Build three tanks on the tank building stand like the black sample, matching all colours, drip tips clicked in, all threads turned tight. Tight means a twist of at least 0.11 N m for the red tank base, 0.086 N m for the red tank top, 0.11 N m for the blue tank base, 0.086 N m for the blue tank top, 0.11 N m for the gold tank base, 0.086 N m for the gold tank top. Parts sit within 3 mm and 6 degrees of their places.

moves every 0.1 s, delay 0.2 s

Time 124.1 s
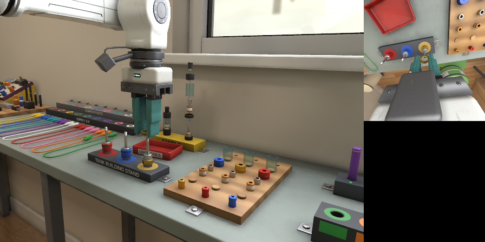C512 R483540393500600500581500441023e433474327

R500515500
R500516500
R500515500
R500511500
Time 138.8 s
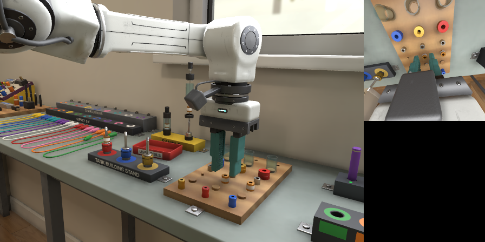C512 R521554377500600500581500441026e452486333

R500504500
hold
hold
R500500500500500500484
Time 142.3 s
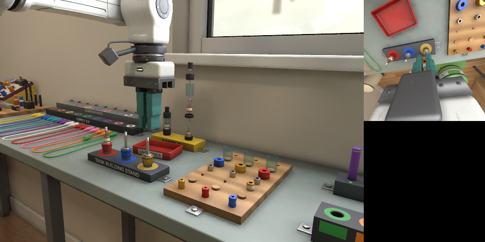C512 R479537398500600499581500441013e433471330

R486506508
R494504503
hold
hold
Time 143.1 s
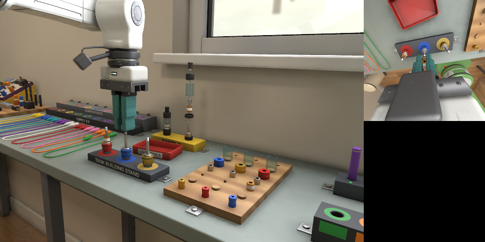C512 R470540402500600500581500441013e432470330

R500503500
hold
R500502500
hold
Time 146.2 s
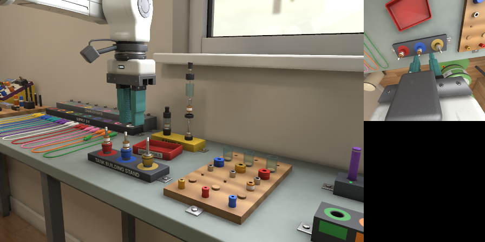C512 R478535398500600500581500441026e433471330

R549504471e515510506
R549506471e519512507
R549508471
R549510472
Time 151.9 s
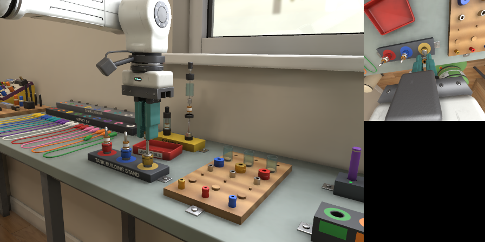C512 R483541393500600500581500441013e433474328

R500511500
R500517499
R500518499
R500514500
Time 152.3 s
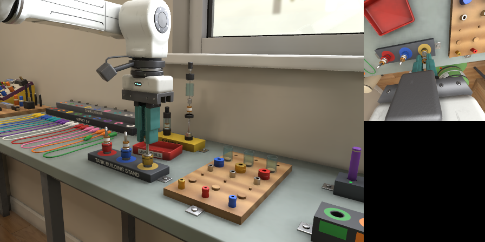C512 R483545393500600500581500441013e434476327

R500508500
hold
hold
R500500500
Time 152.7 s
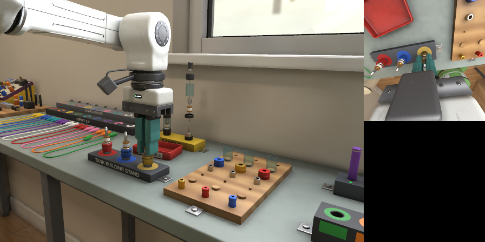C512 R483550393500600500581500441013e435477327

hold
hold
R500500500500500500513
hold
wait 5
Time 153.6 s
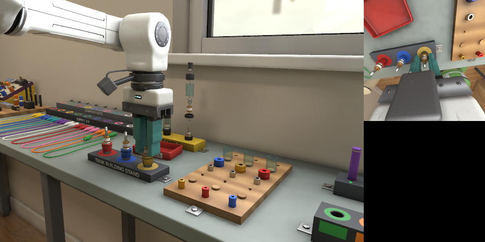C512 R483550393500600500581500441026e435477327

hold
R500490500
R501479499
R504469497
R509466492e493486505
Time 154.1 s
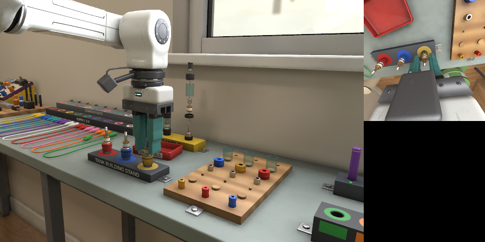C512 R483546393500600500581500441026e434476327

R522475486
R534489482
R543502487
R545510496
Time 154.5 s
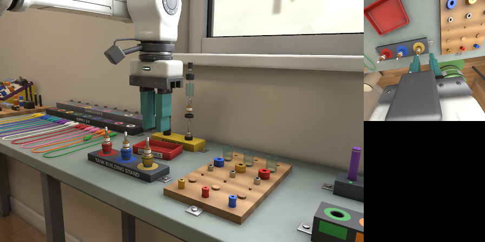C512 R492536388500600500581500441026e434474329

R543518503
R540524506
R530527506
R521528505e521508508
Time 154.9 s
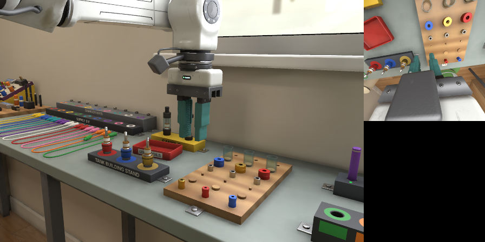C512 R510542389500600500581500441026e446478336

R510523503
R504516501
R501508500
hold
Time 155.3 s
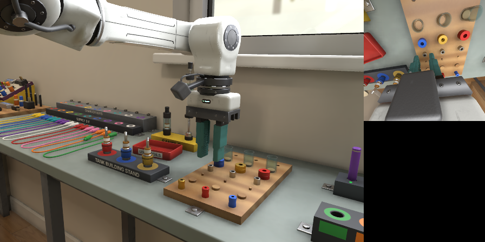C512 R516552391500600500581500441026e453481339

hold
hold
R500505500
R500510500
R500511500
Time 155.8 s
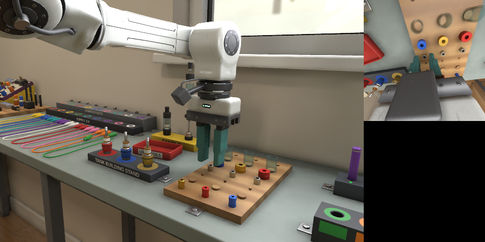C512 R516554391500600500581500441026e453482338

R499507500
R499503500
R500501500
hold
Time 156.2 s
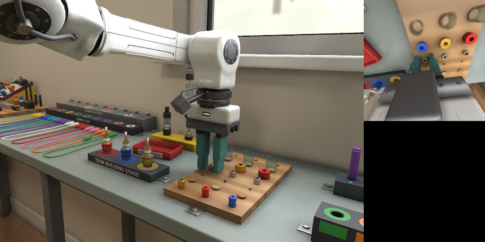C512 R516557391500600500581500441026e454483338

R500500500500500500483
hold
hold
hold
hold
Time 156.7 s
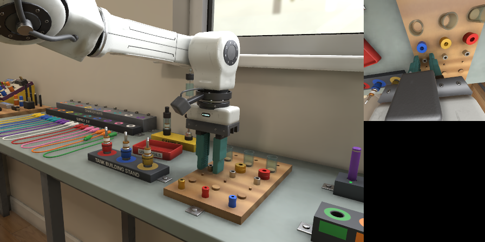C512 R516557391500600500581500441018e454483338

hold
hold
R500499499500500500497
hold
hold
R500500500
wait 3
R500489500
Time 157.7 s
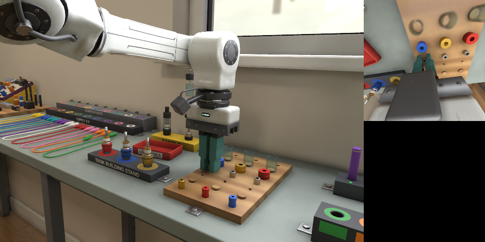C512 R516557391500600500581500441011e454483337

R498477501
R489467505
R478465509
R465469514e477481500
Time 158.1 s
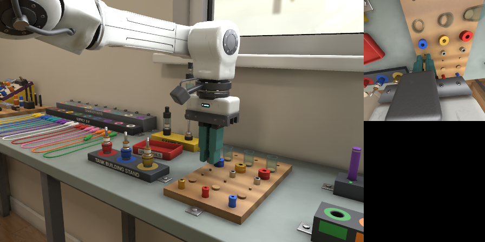C512 R514549391500600500581500441011e451480338

R457478517e476482497
R452485519e477485495
R450489520
R449492521
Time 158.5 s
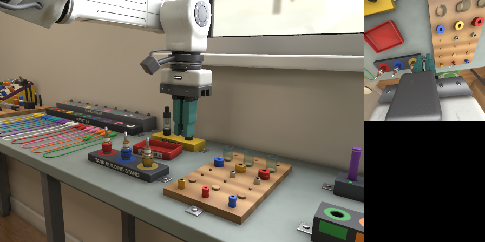C512 R497539397500600500581500441011e441473336

R450495521
R450498521
R450499520e490489498
R455501518e493490500
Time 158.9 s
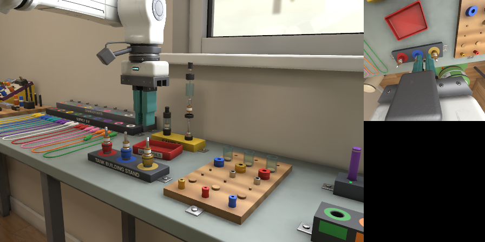C512 R475537405500600500581500441011e435469334

R462503515e496493501
R473506510
R483506507
R493504503
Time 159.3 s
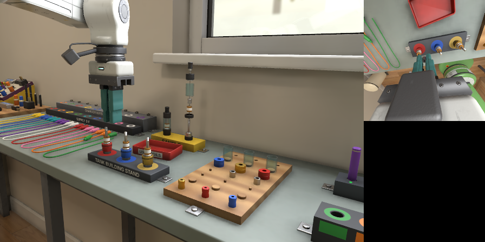C512 R459538411500600500581500441011e433466334

R498501501
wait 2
R500501500
R500502500
R500503500
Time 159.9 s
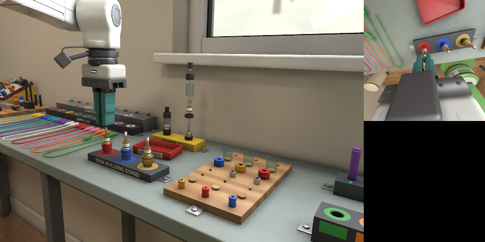C512 R457539412500600500581500441011e433467334

R500503500
R501503500
R501502500
hold
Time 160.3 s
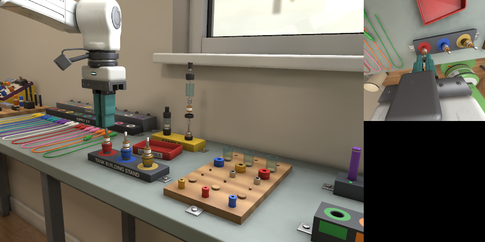C512 R457541412500600500581500441011e434467334

hold
hold
R500503500
R500507500
R500510499
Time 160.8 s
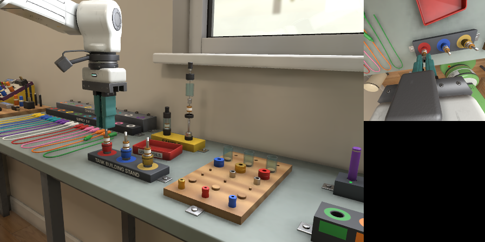C512 R457541412500600500581500441011e434468334

R500510499
R500508500
R500505500
hold
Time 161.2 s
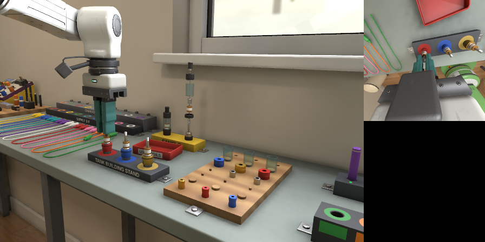C512 R457545412500600500581500441011e435469334

hold
R500500500500500500514
hold
hold
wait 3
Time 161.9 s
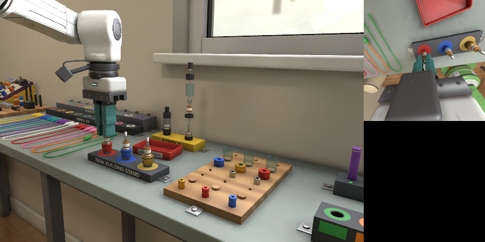C512 R457546412500600500581500441012e436470334

hold
hold
R500489500
R501479498
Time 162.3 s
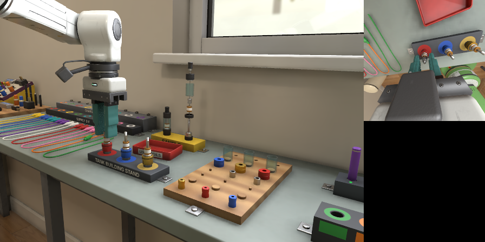C512 R457546412500600500581500441025e436470334

R508473493
R517476486e489492495
R527484478
R536494471
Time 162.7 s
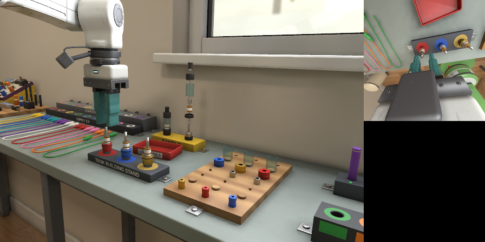C512 R460537409500600500581500441025e432467332

R541501469
R543502471
R544504473e508510501
R545505475
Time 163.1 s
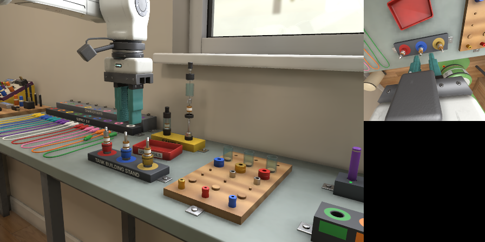C512 R477536398500600500581501441025e432471329

R546506478
R547507481
R548509484
R548511485
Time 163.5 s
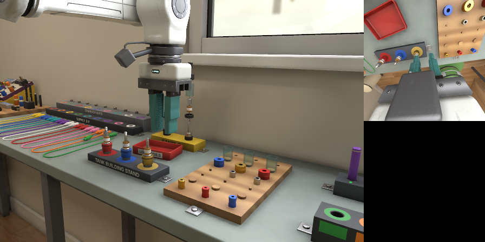C512 R497538390500600500581500441025e438476331

R547514487e529509514
R546517489
R539520492
R530522493500500500500
